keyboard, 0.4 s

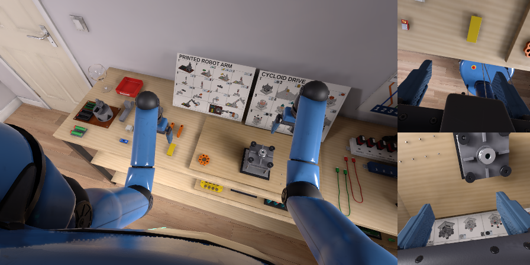R 355 658 426, 0 100 0, -96 0 28, 94. L -171 721 445, 0 100 0, 96 0 -28, 94. Base. Head 16 57. Camera 1758, 0 84 54, 100 0 0

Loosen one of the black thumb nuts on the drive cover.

B 5 19 0.0
